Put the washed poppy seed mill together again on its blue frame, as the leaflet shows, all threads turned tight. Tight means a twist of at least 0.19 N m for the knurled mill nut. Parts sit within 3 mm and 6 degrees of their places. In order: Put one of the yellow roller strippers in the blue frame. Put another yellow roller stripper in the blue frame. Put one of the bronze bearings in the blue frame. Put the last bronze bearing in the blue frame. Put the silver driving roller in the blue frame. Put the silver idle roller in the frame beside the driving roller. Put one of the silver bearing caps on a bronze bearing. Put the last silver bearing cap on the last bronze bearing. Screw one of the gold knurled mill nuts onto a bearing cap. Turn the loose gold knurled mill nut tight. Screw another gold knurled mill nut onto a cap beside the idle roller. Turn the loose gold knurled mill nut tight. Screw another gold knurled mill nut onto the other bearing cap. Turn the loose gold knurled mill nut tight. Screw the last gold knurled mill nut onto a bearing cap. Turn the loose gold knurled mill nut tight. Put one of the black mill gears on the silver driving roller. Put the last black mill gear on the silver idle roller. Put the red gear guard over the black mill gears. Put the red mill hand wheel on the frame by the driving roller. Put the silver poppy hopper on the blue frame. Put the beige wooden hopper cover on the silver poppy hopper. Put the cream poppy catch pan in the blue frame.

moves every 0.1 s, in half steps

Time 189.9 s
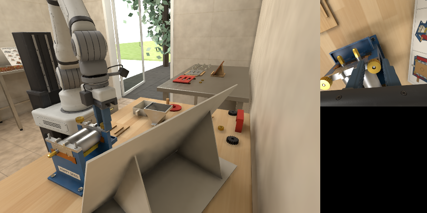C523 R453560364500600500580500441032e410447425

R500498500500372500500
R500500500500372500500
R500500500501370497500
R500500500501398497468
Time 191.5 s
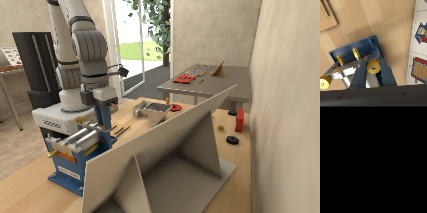C523 R453560364501600500568500426024e409447425

R497500499499628503500
R497500499501628502500
R498500501502628503500
R497500502502628503500
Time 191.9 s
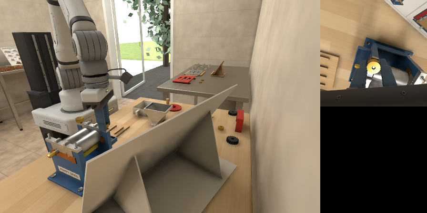C523 R453560364500600500485500401024e410447425

R497500502501628502500
R497498502501630502500
R497498502501630502500
R498498501501628502500
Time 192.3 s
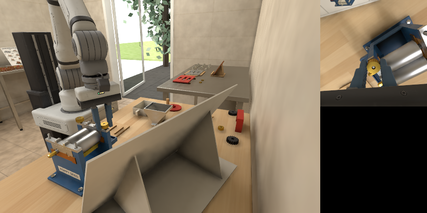C523 R453560364500600500413500451023e410447425

R498498501501628502500
R498498501501628502500
R498498501501628502500
R498498501501628502500
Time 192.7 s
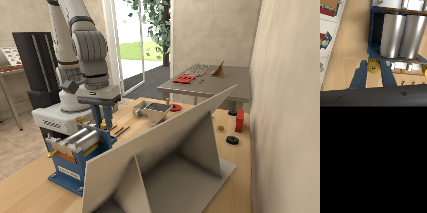C523 R453560364500600501407500537023e410447425

R499498503501628502500
R498498501499628503500
R498498501499628503500
R498498501501628502500
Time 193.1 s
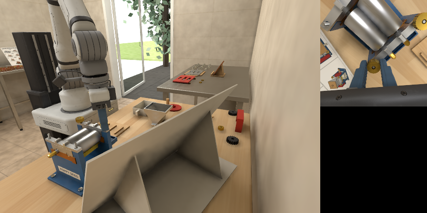C523 R453560364500600500470500596023e410447425

R498498501501630502500
R498498501501630502500
R498498501501628502500
R498498501501600502500
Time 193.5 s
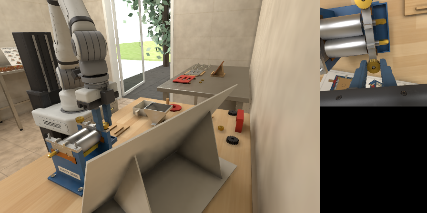C523 R453560364501600500556499583023e409447425

R498498501501554502500
hold
hold
hold
R498498501501500502510
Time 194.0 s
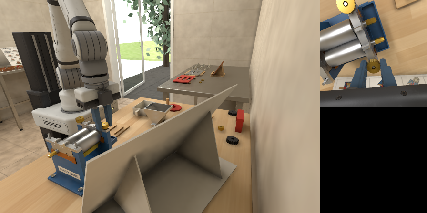C523 R453560364500600500566500575023e409447425

R498498501501500502509
hold
hold
R500500500500474500500
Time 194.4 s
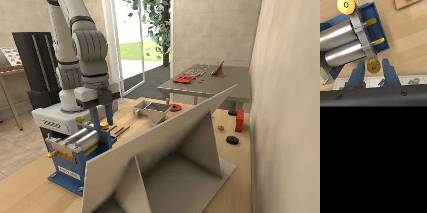C523 R453560364500600501566500575032e410447425

R500500500501428497500
R500500500501392497500
R500500500501378497500
R500500500500376500500
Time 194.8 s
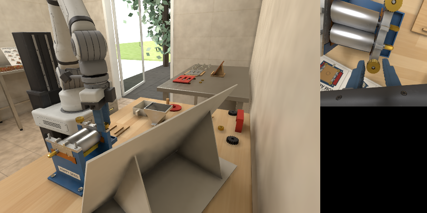C523 R453560364500600501498499600032e409447425

R500500500499376498500
R500500500499376498500
R500498500501376497500
R500498500502376499500
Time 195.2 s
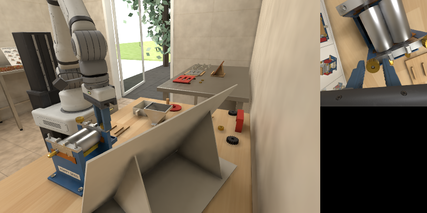C523 R453560364501600501423500563032e409447425

R500500500500376500500
R500500500499376498500
R500500500499376498500
R500500500502376499500
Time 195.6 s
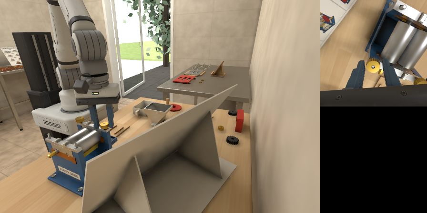C523 R453560364500600500402500482032e409447425

R500500500500376500500
R500500500499376498500
R498498501499376498500
R498500501502376499500
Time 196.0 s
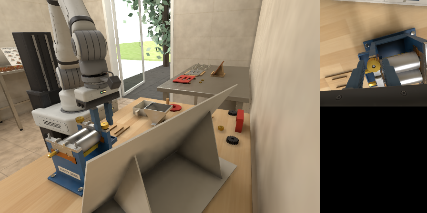C523 R453560364500600500450500413032e409447425

R500500500502376499500
R500500500500376500500
R500498500499376498500
R500500500499376498500
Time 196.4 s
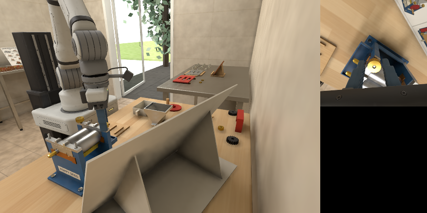C523 R453560365500600501534501406032e410447425

R500500500501378497500
R500500500500402500468
R500500500500448500500
R500500500
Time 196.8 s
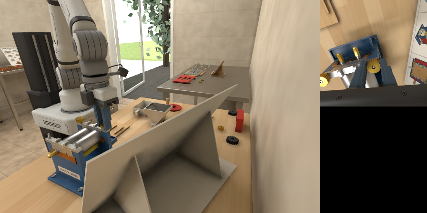C523 R453560364500600501578500438024e410447425

hold
hold
hold
R498500501500528500500
R498500501500574500500
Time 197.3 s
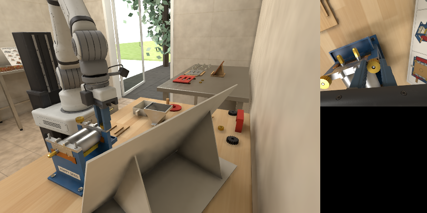C523 R453560364500600500570500429024e410447425

R498500501501612502500
R498500501501626502500
R498500501501628502500
R498500501501628502500
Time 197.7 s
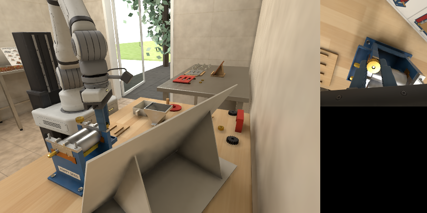C523 R453560364501600500491500400024e409447425

R498500501501628502500
R498500501502628503500
R498500501502628503500
R498500501501628502500
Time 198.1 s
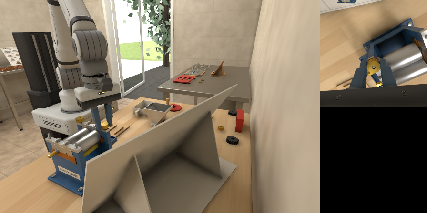C523 R453560364500600501417500445023e410447425

R498498501500626500500
R498498501501626502500
R498498501501628502500
R498498501501628502500
